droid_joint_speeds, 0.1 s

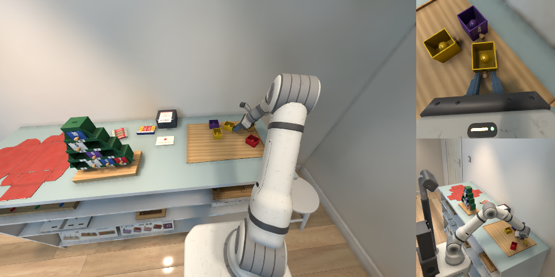R joints 21 36 95 45 52 -109, 660 -96 24, 30 48 -82, 86 -52 0, 24. Torso joints 408. Base. Camera 6 142 584, 72 -7 -69, -9 -100 0

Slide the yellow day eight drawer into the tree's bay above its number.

[0.00, 0.00, 0.00, 0.00, 0.00, 0.00, 1.00, 0.000, 0.000, 0.000, 0.00]
